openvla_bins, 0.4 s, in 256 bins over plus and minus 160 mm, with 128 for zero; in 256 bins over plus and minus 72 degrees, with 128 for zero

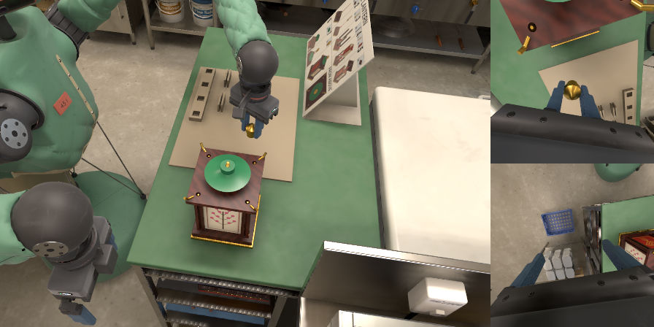R -238 191 621, -5 60 80, 7 -79 60, 110. L 16 -86 964, -5 60 80, -78 -52 34, 29. Base. Camera 896, 4 -60 -80

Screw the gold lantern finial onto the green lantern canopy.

128 128 128 128 128 128 255 114 142 77 129 112 106 0 128 128 128
